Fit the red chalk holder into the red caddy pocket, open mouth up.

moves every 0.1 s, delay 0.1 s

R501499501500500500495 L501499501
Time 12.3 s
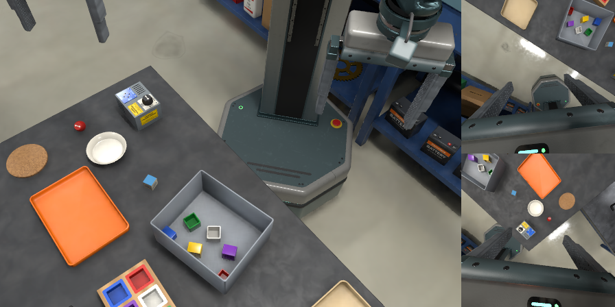C556 R429626398500600500402500520128e396572475 L555632356500600500402500520128e638574374

R505501497499501500500
R511505490498502501489
R520511479497503502500
R528517469496505502488
R535521462495506502500
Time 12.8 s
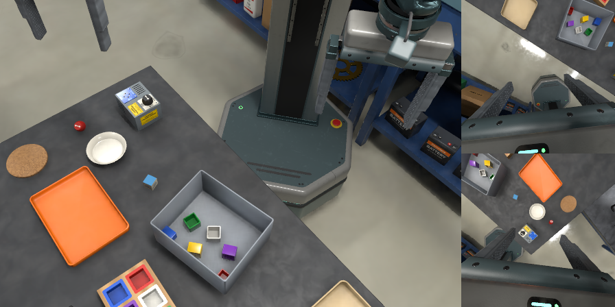C556 R435630391499600497403499524100e398572469 L555631356500600500402500520128e638574374

R538523458494507503489
R539524458494507503500e520498453 L502499501
R539525458494507503488e522499453
R539524457494507502500e524501453
R540524457493507502488
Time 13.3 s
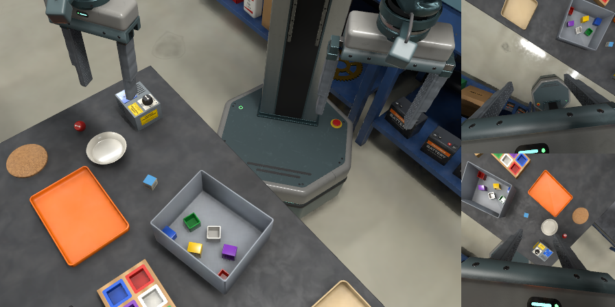C556 R450640374494599491406497534077e405571453 L555631356500600500402500520128e638574374

R539524456493507503500
R539525457493507503489 L501500501
R539525457494507503500
R539525457494507502488
R539525457493508503500
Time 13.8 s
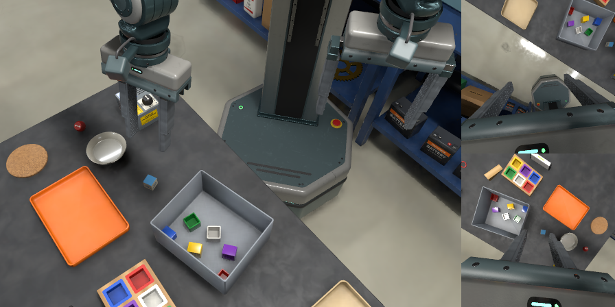C556 R468652355489598483410497544042e418574432 L555632356500600500402500520128e638574374

R538524456493507503488e543512457
R538524457493507503500
R538524456493507503491
R537526458493507503500
R534528459494507502494
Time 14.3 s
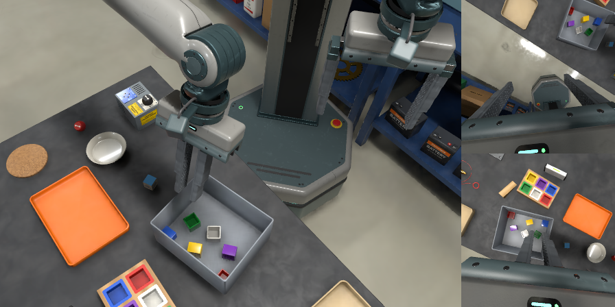C556 R485663335482595476416498554021e438580414 L555632356500600500402500520128e638574374

R528531463495506502500
R521534467495504502500
R514536472496503502500
R508538477
R503535483498501500500
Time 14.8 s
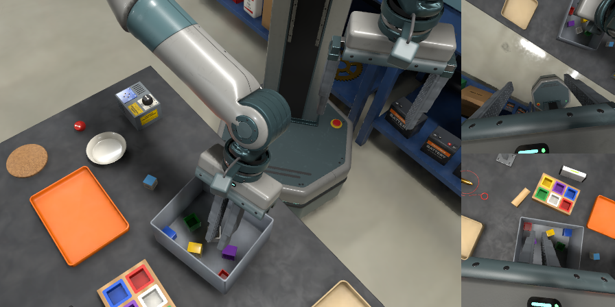C556 R497679320477593472421499561015e457591402 L555632356500600500402500520128e638574374

R499529489
R497518494
R498509498
hold
hold
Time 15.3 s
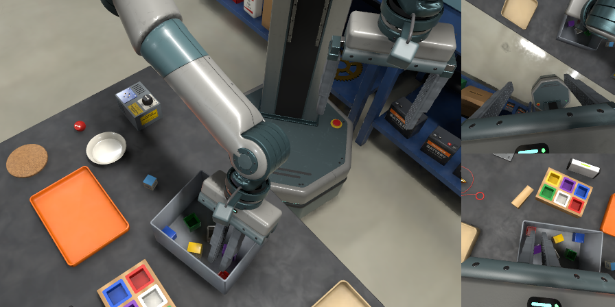C556 R497689315477593471421500561015e463599400 L555632356500600500402500520128e638574374

hold
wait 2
R499498502
R499497502
hold
hold
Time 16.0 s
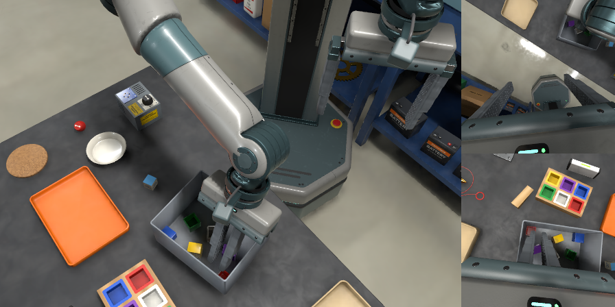C556 R497689315477593471421500561015e463599400 L555632356500600500402500520128e638574374

hold
R499504497
R498510493499501501500
R498514491
R499514492
R499512495
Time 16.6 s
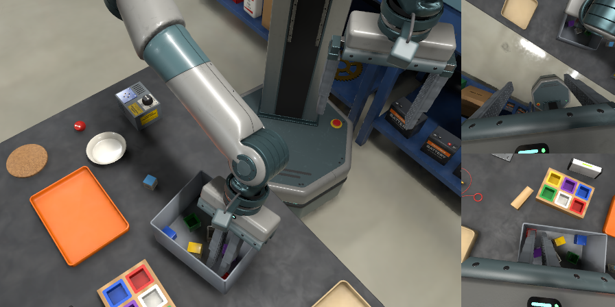C556 R496692313477593470421500562015e465602399 L555632356500600500402500520128e638574374

R500510499
R500505500
hold
R500499501
R500499502500500500485
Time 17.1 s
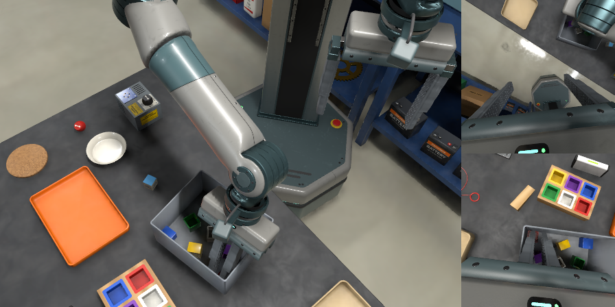C556 R496696311476592470421500562015e468605399 L555632356500600500402500520128e638574374

hold
hold
hold
hold
hold
R500489504
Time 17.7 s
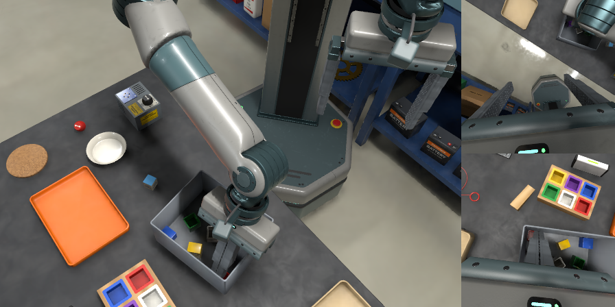C556 R496696312476592470421500562001e468605399 L555632356500600500402500520128e638574374

R499477507
R499461510
R498451513
R497444514
R493444514501501500500
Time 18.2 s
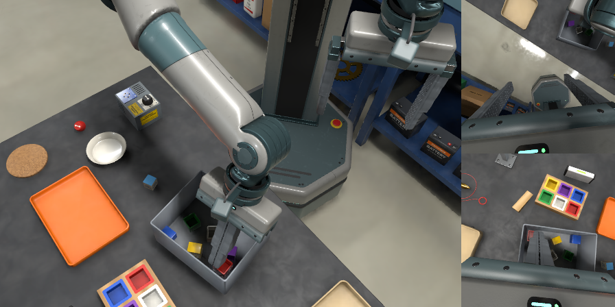C556 R496682315476592470421500562001e463597400 L555632356500600500402500520128e638574374

R477454509501505500500
R460466504501508500500
R446482498500511500500
R439494494500512500500
R439506492500512500500
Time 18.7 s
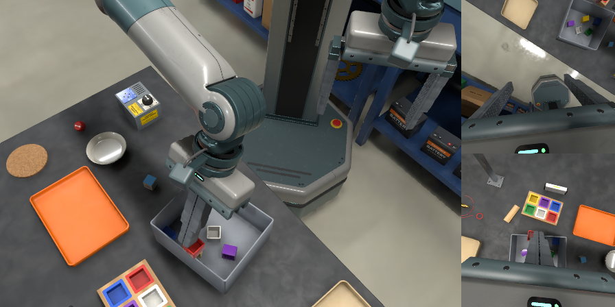C556 R481666316474592473428500569001e453586404 L555632356500600500402500520128e638574374

R444514492500511500500
R454524494499510500500
R465532496499507501500
R478539498499504501500
R488539499500502501500
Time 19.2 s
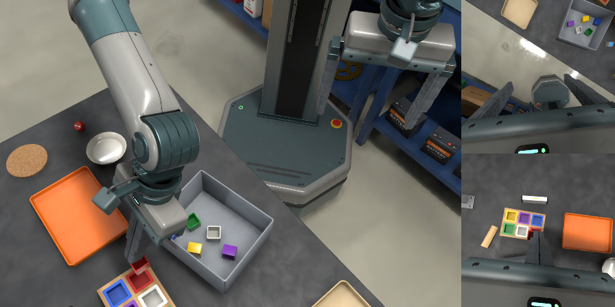C556 R460676312470593477439500579001e449592406 L555632356500600500402500520128e638574374

R496535500
R499527501
R500515502499500500500
R500506502
hold
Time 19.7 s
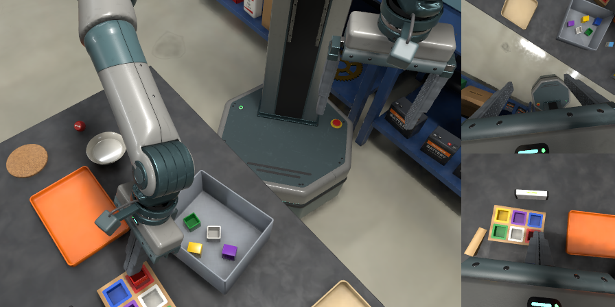C556 R458689312469592477440500580001e452601405 L555632356500600500402500520128e638574374

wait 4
R501498501
hold
hold
R501500502
R501502502
R501505502
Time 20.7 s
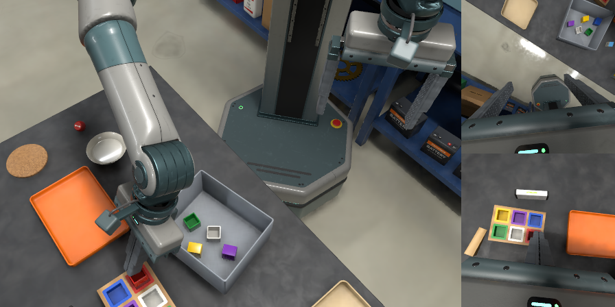C556 R458689312469592477440500580001e451601405 L555632356500600500402500520128e638574374

R501506501
R501506501
R501505501
R500505501
R500506501
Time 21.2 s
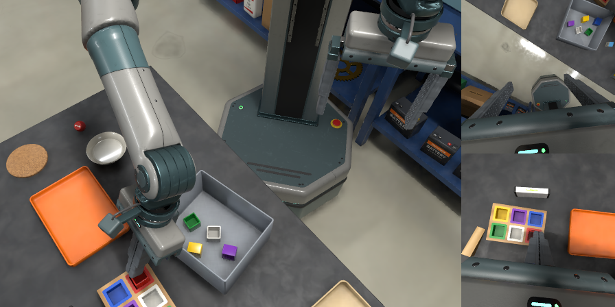C556 R458692312470592477440500580001e452604405 L555632356500600500402500520128e638574374

R500506502
hold
hold
R500499501
hold
hold
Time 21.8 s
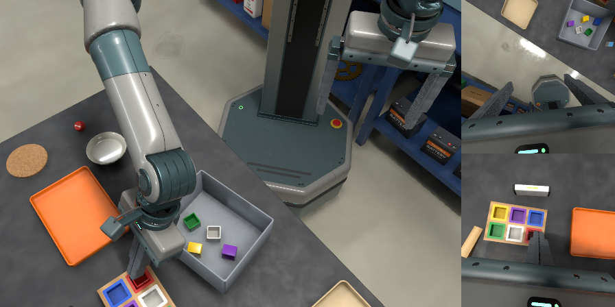C556 R458694312469592477440500580001e453605405 L555632356500600500402500520128e638574374

R501499502500501500512
hold
R500499502500500500500
hold
R500498501
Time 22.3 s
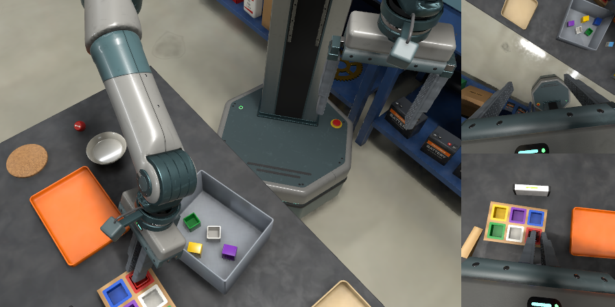C556 R458695312469592477440500580013e453605405 L555632356500600500402500520128e638574374

R501493501
R501485501
R501473502
R502462503500500500540
R503457504500500500540e497473500
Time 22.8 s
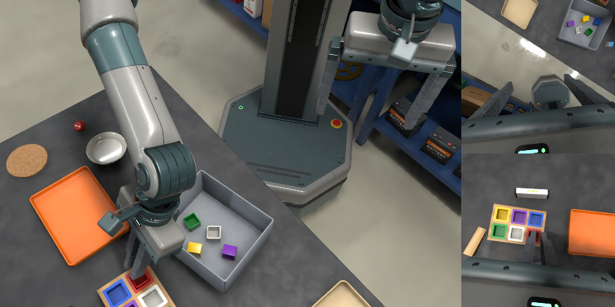C556 R458689312469592477440500580013e452602405 L555632356500600500402500520128e638574374

R504456504500500500539e498474499
R503464504
R503473503
R501484502
hold
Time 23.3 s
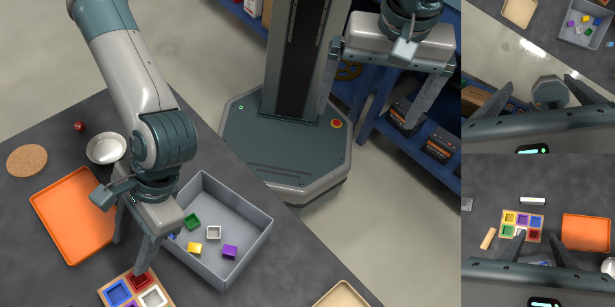C556 R460673313469592477440500580060e449591406 L555632356500600500402500520128e638574374

hold
hold
hold
hold
hold
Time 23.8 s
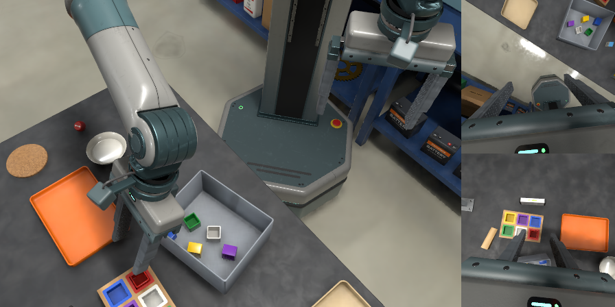C556 R459672313469592477440500580060e449590406 L555632356500600500402500520128e638574374

hold
hold
hold
hold
hold
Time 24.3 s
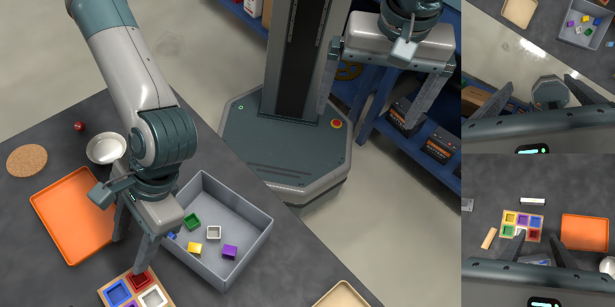C556 R459672313469592477440500580060e449590406 L555632356500600500402500520128e638574374

done
